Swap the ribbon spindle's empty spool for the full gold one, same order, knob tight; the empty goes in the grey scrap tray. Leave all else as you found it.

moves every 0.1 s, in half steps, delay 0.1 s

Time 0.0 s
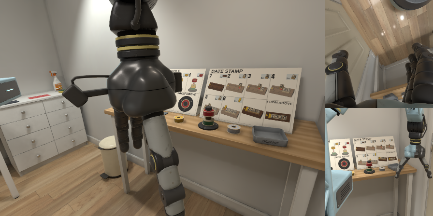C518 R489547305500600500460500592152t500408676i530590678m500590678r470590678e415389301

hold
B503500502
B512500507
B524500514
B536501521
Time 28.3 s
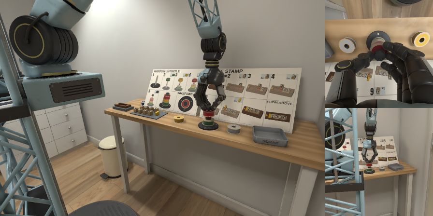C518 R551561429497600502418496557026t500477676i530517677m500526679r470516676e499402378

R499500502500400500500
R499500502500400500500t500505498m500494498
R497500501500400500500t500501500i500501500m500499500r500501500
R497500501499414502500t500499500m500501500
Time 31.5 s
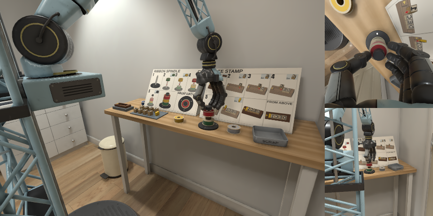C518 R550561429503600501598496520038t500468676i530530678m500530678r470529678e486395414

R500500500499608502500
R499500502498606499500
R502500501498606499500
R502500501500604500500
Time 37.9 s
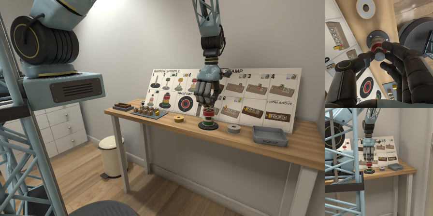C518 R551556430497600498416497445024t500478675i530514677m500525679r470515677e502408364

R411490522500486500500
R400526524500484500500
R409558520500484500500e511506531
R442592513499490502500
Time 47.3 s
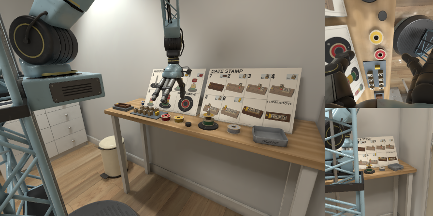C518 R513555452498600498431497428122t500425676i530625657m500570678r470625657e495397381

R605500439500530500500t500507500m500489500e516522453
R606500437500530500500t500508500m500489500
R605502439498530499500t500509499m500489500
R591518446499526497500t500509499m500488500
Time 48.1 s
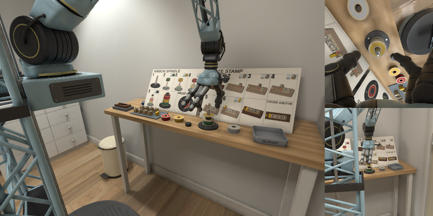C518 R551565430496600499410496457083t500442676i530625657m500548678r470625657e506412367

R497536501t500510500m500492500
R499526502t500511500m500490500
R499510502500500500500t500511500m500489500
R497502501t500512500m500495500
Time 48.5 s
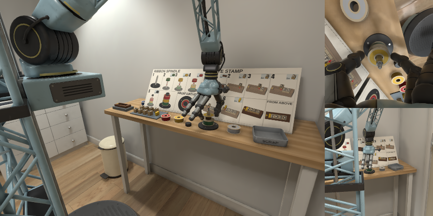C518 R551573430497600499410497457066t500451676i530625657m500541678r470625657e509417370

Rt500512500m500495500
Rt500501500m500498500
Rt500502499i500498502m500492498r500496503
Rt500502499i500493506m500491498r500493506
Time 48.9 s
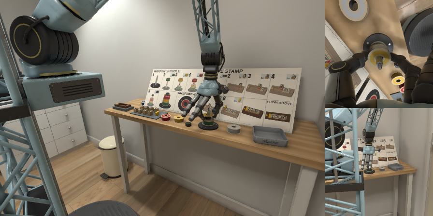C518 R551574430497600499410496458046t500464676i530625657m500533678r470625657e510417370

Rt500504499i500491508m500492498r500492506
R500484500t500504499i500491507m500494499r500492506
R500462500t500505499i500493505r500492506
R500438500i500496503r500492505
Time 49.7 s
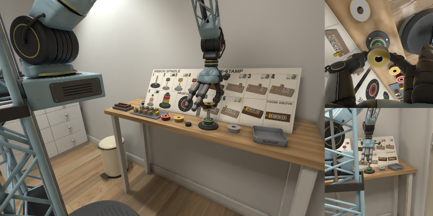C518 R551558430497600498410497458042t500464675i530609669m500529677r470606670e502407366

R576476444500504500500r500495503e507522455
R595498428499506502500e522540455
R599504426501506503500e525544461
R598504427500506500500e524544466
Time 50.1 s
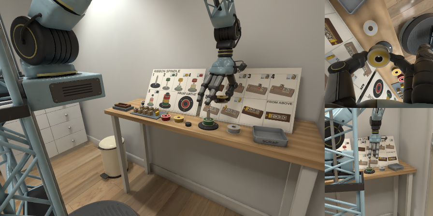C518 R563550421497600498409497459042t500464675i530605672m500529677r470601673e502409358

R598504424499506497500
R599508426499506497500
R598512427501506498500
R585532438
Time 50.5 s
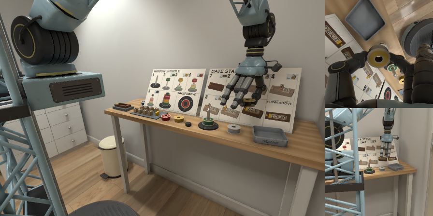C518 R587551403496600499407496464042t500464675i530605672m500529677r470600674e507420351

R565556449498504499500
R541562469
R519552488
R503530499
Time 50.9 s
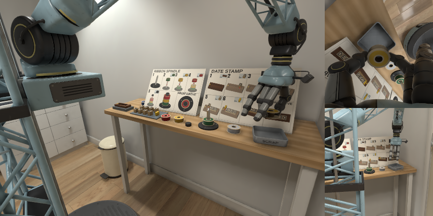C518 R601560392495600499406495466042t500464675i530605672m500529677r470600674e514434349

hold
R499500502499500497500
hold
R500500500
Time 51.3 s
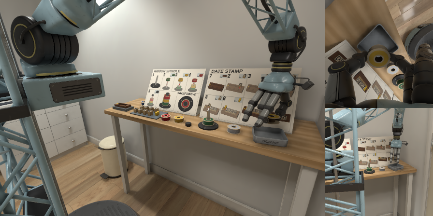C518 R602565391496600499406496467042t500464675i530605672m500529677r470600674e515436349

R500518500500500496500
R498542499503500492500
R497562501503500492500
R500570500503500495500t500503499i500506496
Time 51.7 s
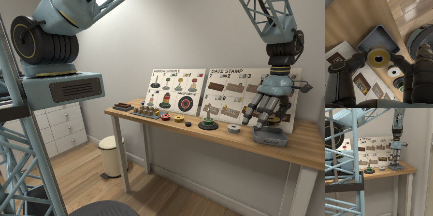C518 R602568391499600499406499467042t500464675i530605672m500529677r470600674e516437349

R499560502t500502500i500503498m500497500
R500540500t500499500i500500501m500501500e508526495
R500518500e504514498
R500506500t500499500m500501500e501504498
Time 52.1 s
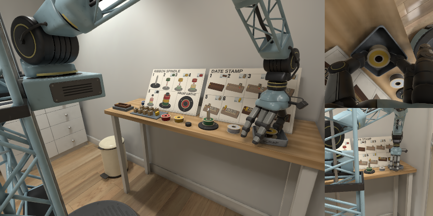C518 R602582392501600501406501467043t500463675i530605672m500530678r470600674e518444348

Rt500499500i500498501m500501500e498498499
Rt500498500i500499501m500502500r500502499
Rt500493500i500503499m500508500r500506497
Rt500491500i500513491m500514500r500515491
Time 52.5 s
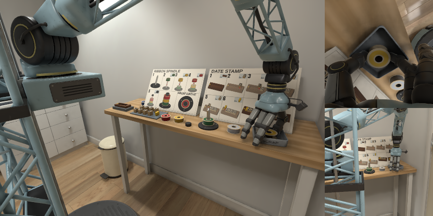C518 R602583392502600501406502467046t500462675i530604673m500531678r470600674e519444348

Rt500493500i500510493m500514500r500516490
Rt500497500i500514489m500511500r500515489
R500496500t500500501i500509492m500507500r500511492
R500476500499500502500t500501500i500506495r500507494
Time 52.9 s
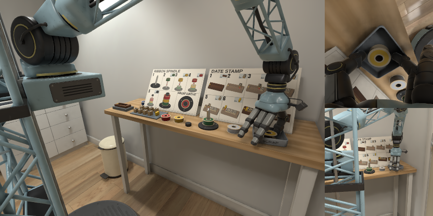C518 R602583392502600501406502467068t500455675i530614666m500545678r470617664e519444348

R500454500497500505500i500505496m500498500r500504496
R500446500496500507500m500495500
R500454500497500508500i500505496m500494500r500502499
R500474500i500505496
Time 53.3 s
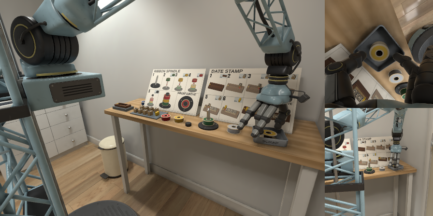C518 R602575391499600499406499467068t500456676i530619662m500546678r470623658e517440349

Ri500505496
hold
hold
Rt500497501i500499500m500502501r500498501
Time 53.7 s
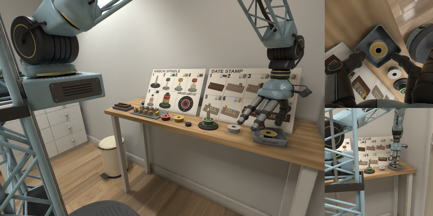C518 R602571391497600499406496467064t500456676i530623658m500543678r470625657e517439349

Rt500486504i500491507m500512503r500490508
Rt500468505i500480515m500531504r500479515
Rt500459500i500475516m500535501r500474516
Rt500466497i500476514m500533497r500475514
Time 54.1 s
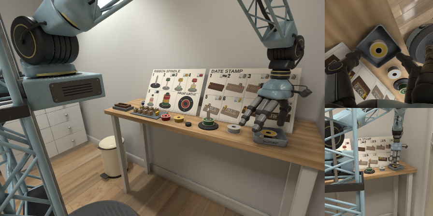C518 R602571391497600499406496467091t500442680i530615664m500557681r470615664e517439349

Rt500482496i500484507m500520496
Rt500490497i500492503
Rt500494498
Rt500496498
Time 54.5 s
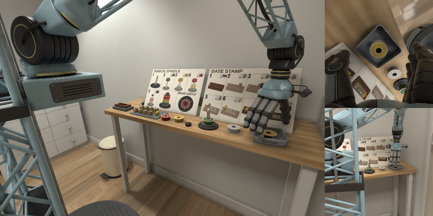C518 R602571391497600499406496467152t500410677i530591678m500590678r470591678e517439349

R500488500t500502499i500496500m500497500r500496500
R500466500t500507500i500493500m500493500r500493500
R489442507500498500500t500509500i500491500m500491500r500491500
R470424521500496500500t500510500i500490500m500490500r500491500
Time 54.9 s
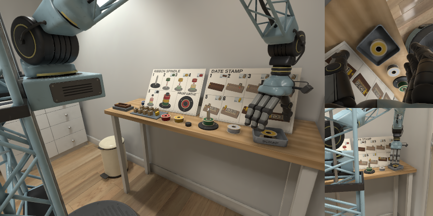C518 R602567391497600499406497467149t500413676i530584678m500584679r470584679e516437349

R444430540500492500500t500510500i500490500m500490500r500490500e465434499
R419458557500486500500t500508499i500490499m500490499r500490499
R403484567499482502500t500507499i500490499m500490499r500490499
R400496569501482503500t500506500i500490500m500490500r500490500
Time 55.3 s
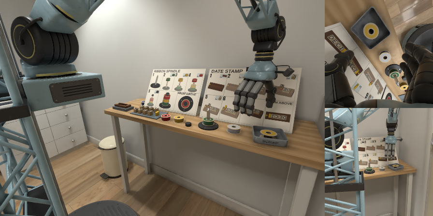C518 R588555401498600498409497459124t500424676i530571678m500571678r470571678e509424350

R398498571501482503500t500507500i500490500m500490500r500490500
R400500569501482503500t500508500i500489500m500489500r500489500
R398500571499482502500t500509500i500488500m500489500r500489500
R398500571499484502500t500509500i500488500m500489500r500489500e484466530
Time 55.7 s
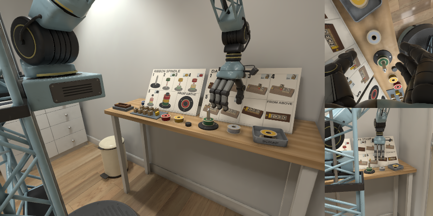C518 R566555416498600498415497447104t500431676i530558678m500558678r470558678e504413355

R398500571502484501500t500510500i500489500m500489500r500489500
R398500571502482501500t500510500i500495500m500495500r500495500
R398500571501482503500t500510500i500495500m500495500r500495500
R398500571501482503500t500510500r500496500
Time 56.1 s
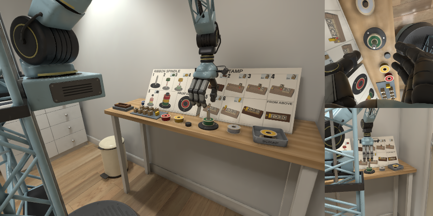C518 R544554432498600498423497436083t500442676i530547678m500548678r470548678e500405363

R400506569499482502500t500510500m500497500
R401512567499482502500t500502500i500498500m500498500
R414534561502484501500t500500499i500499500m500499500
R437562543502490501500t500502500e528528553
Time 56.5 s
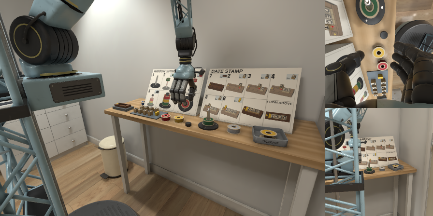C518 R522557447498600497432497427072t500450676i530544678m500545678r470545678e497400376

R463572524i500499500m500499500r500499500
R486558510500498500500t500506500i500498500m500497500r500497500
R496534502t500502500i500501500m500499500r500500499
Ri500501500m500501500r500501500
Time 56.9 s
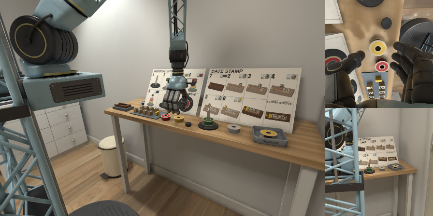C518 R515570452498600497435496424067t500453676i530543678m500543678r470543678e503407386

R501502498
Rm500501500
hold
R502508501
R502526501
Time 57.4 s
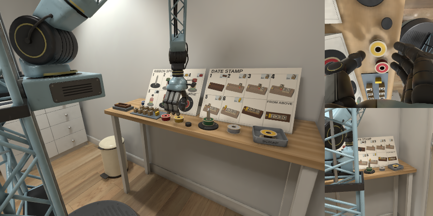C518 R515571452498600497435497424068t500453676i530544678m500544678r470545678e504408387

R502540501
R501544503
R500540500t500504500i500497500m500496500r500496500
R500530500t500507500i500493500m500493500r500493500
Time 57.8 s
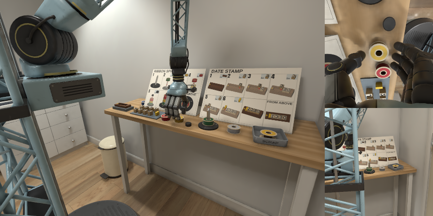C518 R515578452498600497435496424068t500453676i530544678m500544678r470545678e507413391

R500518500t500510500i500490500m500490500r500490500
Rt500511500i500489500m500489500r500489500
Rt500503500i500499500m500498500r500498500
Rt500505499i500499500m500498499r500498499
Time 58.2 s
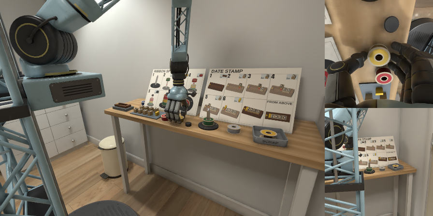C518 R516583452498600497435497424051t500462676i530535678m500535678r470535678e509415393

Rm500497499
R500490500t500505499i500497500m500495499r500497500
R500472500r500498500
R498444499m500494499
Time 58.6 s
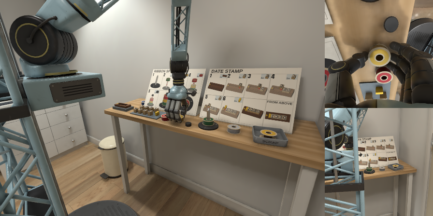C518 R516581452498600497435497424049t500464676i530533678m500536678r470533678e509415393

R498418499t500504499
R508404495r500499500e462448445
R523400486501502503500i500499500
R549416472501510503500
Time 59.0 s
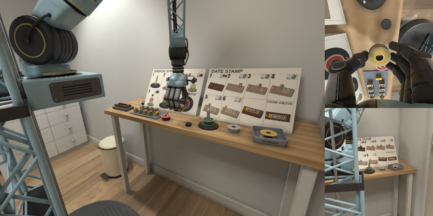C518 R517563451499600497435497424048t500464676i530532678m500536678r470532678e502405385

R573444456499520502500
R590472448499526502500
R598490442502528501500
R594500441500526500500
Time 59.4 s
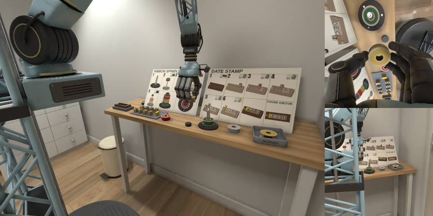C518 R533552441497600498424496435048t500464676i530531678m500536678r470531678e497400372

R585506447500524500500
R567512462500518500500
R542518475499510497500
R519516488499504497500
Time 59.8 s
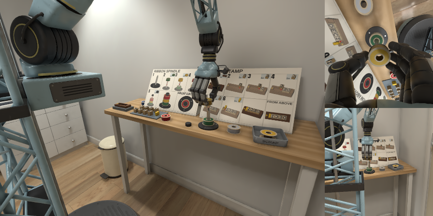C518 R549554431496600499415496448048t500464676i530531678m500536678r470531678e501406365

R507508497
hold
hold
hold
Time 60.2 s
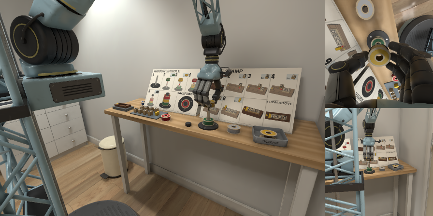C518 R551556430497600498414497449048t500464676i530531678m500536678r470531678e502407365

hold
R500512500
R500524500
R500528500
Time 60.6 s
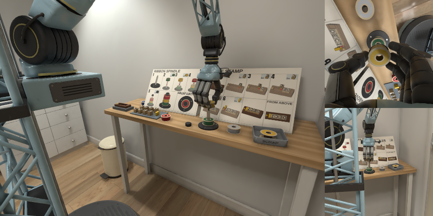C518 R551558430497600498414497448048t500464676i530531678m500536678r470531678e502408365

R498526499
R498530499
R500536500
R502542501
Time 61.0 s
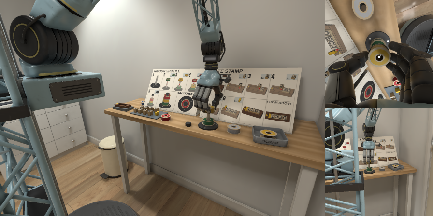C518 R551564430497600498414497449048t500464676i530531678m500536678r470531678e505411366

R500544500t500503500m500495499
R498536499t500501500m500498500e517524503
R500524500t500499500m500501500
R500512500i500501500r500501500
